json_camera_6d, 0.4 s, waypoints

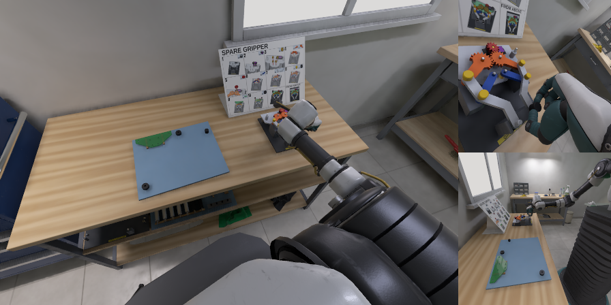R 297 -82 840, 4 58 81, 66 -63 41, 5, tips 18 32 106, 18 60 107, 7 45 62, -10 43 56, -22 42 51. Base. Head -31 53. Camera 1494, 0 -60 -80
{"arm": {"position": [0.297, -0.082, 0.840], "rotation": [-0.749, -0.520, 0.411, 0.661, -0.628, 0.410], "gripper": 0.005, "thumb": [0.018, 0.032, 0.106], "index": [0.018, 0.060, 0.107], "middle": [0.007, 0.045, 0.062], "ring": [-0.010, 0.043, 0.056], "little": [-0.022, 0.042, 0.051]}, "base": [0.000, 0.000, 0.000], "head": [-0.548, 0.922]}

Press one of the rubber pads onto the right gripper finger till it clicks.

{"arm": {"position": [0.299, -0.083, 0.837], "rotation": [-0.741, -0.528, 0.414, 0.670, -0.619, 0.410], "gripper": 0.000, "thumb": [0.020, 0.046, 0.099], "index": [0.021, 0.046, 0.099], "middle": [0.007, 0.045, 0.063], "ring": [-0.010, 0.043, 0.056], "little": [-0.021, 0.041, 0.051]}, "base": [0.000, 0.000, 0.000], "head": [-0.547, 0.922]}
